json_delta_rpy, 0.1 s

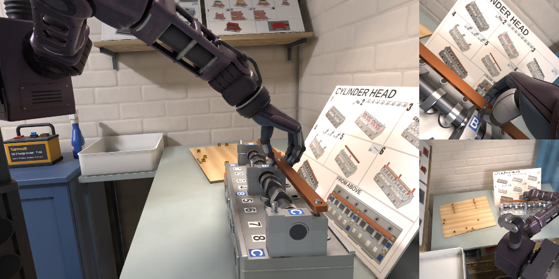R 274 -577 139, 5 1 -100, 69 -72 3, 14, tips 13 24 105, 17 51 106, 3 50 106, -11 49 102, -23 46 91. Base. Camera -203 -811 294, 74 64 -21, 65 -76 -5

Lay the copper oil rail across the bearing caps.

{"arm": {"grip": 0.21, "thumb": {"thumb_x": 0.0, "thumb_y": -2.8, "thumb_z": 0.0}, "index": {"index_x": -0.2, "index_y": 2.7, "index_z": 0.1}, "middle": {"middle_x": -0.1, "middle_y": 2.7, "middle_z": 0.1}, "ring": {"ring_x": -0.1, "ring_y": 2.5, "ring_z": 0.0}, "little": {"little_x": 0.0, "little_y": 2.0, "little_z": 0.0}}}
